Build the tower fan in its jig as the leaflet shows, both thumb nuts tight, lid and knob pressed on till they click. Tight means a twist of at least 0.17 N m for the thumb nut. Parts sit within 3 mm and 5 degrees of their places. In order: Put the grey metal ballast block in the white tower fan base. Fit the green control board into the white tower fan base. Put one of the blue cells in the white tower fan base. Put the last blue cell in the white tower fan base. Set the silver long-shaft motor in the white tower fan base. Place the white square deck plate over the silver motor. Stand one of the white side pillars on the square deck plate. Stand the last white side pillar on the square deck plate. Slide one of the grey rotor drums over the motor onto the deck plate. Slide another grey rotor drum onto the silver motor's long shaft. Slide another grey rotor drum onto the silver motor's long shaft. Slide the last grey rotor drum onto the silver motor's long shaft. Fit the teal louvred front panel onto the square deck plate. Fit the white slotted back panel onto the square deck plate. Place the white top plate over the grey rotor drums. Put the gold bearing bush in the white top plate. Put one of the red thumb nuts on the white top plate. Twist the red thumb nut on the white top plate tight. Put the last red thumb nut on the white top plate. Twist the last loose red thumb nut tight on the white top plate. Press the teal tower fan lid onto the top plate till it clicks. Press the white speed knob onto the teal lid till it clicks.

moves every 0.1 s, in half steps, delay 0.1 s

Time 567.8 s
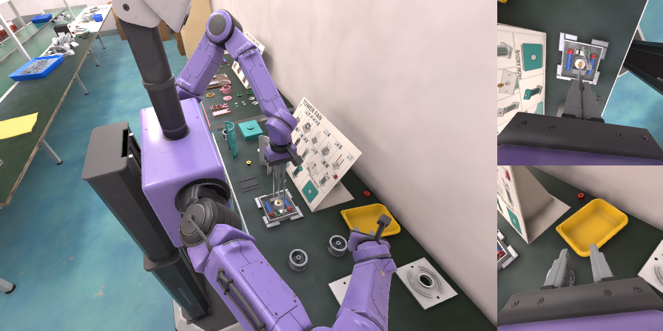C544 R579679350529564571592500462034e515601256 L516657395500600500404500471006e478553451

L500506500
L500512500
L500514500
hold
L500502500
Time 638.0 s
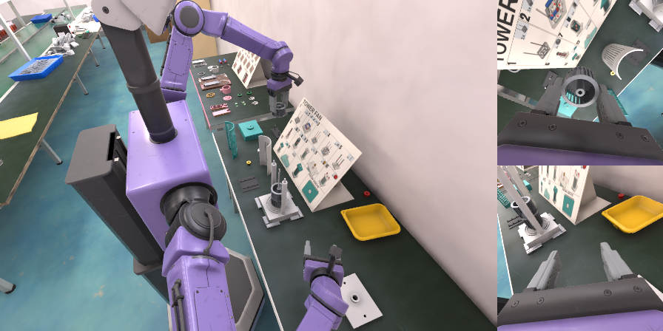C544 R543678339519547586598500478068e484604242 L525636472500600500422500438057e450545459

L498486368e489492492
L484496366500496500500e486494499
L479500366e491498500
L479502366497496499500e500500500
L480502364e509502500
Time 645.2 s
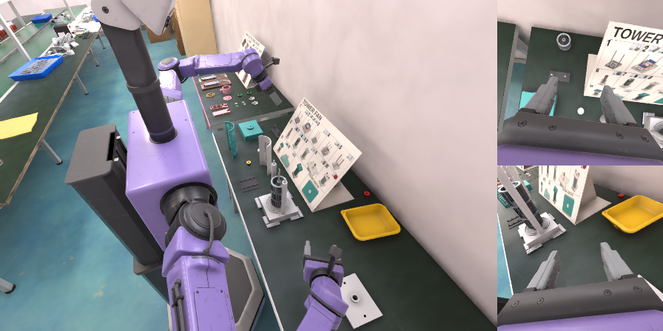C544 R543678339520546586598500478068e484604242 L523639505550585519532502405074e413599500

L562580587511470469500
L566604560515478469500
L566616540518484470500
L565622529518488470500
L564622523518492470500
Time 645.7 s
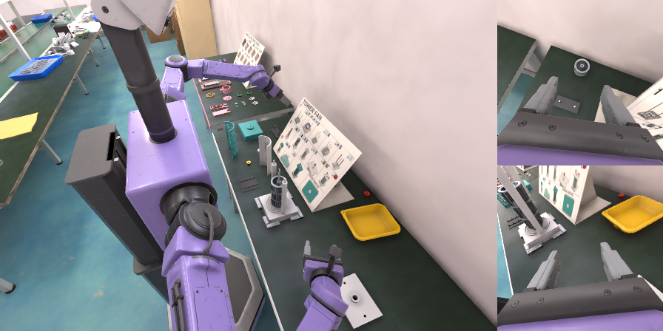C544 R543678339520547586598500478068e484604242 L536657521561571535549501413074e423597501

L564624518518492470500
L563624516518492470500
L558616512515494472500
L549598511512496476500
L534568505509498482500
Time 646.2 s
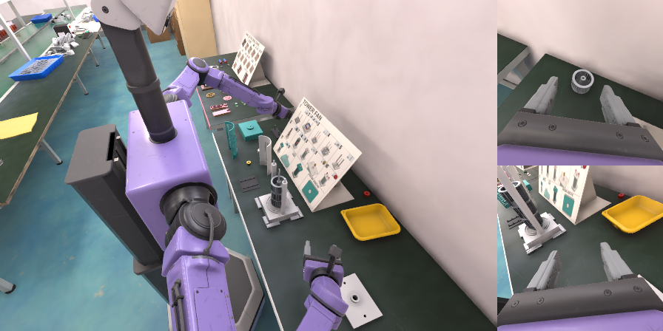C544 R543678339520547586598500478068e484604242 L549681526571553547555501417074e442606499

L518538500
hold
L501506497
hold
L500502500
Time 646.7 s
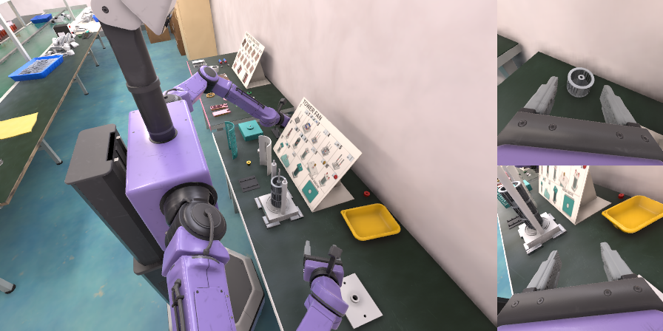C544 R543678339520547586598500478068e485604242 L553688526573547549556500417074e446611498

hold
hold
L515516508500500500505
L531534515
L544550524
L546552528
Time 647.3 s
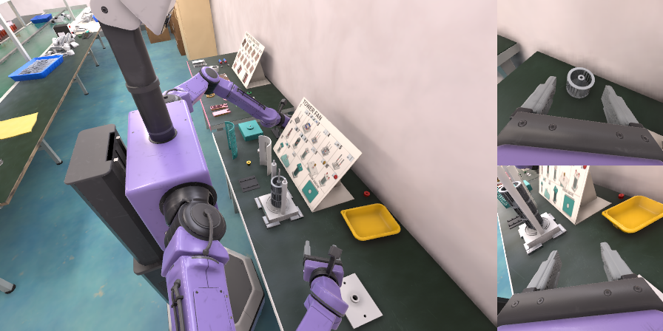C544 R542678339520546586598500478068e484604242 L554690527573547549556500417079e449612497

L538546525
L528534519
L516520509
hold
L503502501
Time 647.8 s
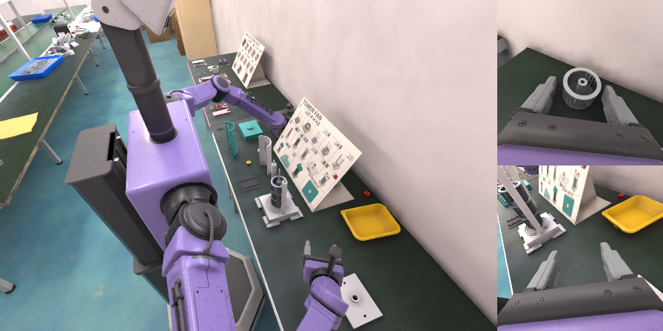C544 R543678339520547586598500478068e484604242 L562699532573547549556500417079e459620492

hold
hold
L500500500500500500460
L500500500500500500460
L500500500500500500460
L500500500500500500490
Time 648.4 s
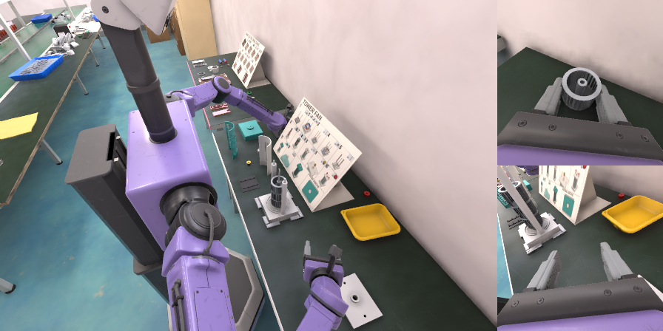C544 R543678339519546586598500478068e485604242 L562700532573547549556500417056e459620492

L500500500500500500490
L500500500500500500490
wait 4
L500466500499500503500
L500432500497500506500
L500392500492500511500
L496376497488500515500
L496364497487500518500
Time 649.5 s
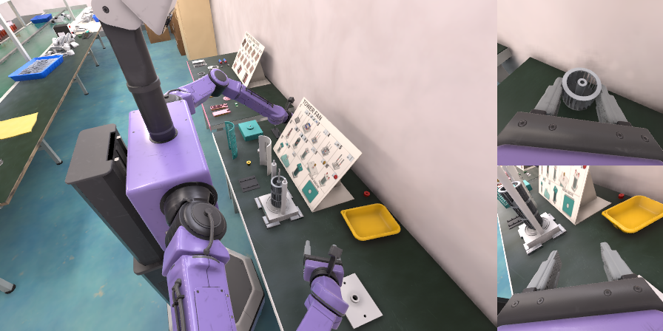C544 R543678339519546586598500478068e485604242 L562688532572551548556500417056e457613494

L496360497486500521500
L496360497486500521500
L497358499486500521500
L497358499486500521500
L497356499486500521500
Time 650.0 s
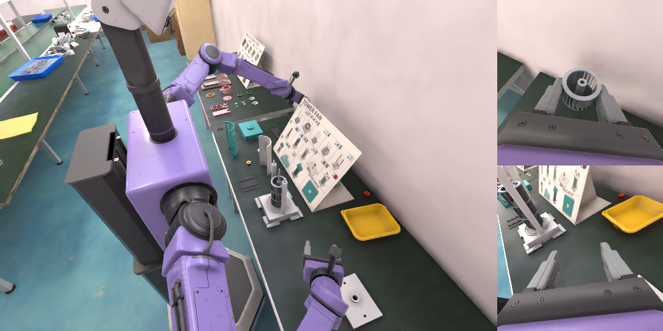C544 R543678339519546586598500478068e485604242 L562657531563565542556500417056e454583491

L498358496486500521500
L496358493486500521500
L495360487485504519500
L492364477487508518500
L484390445489522513500
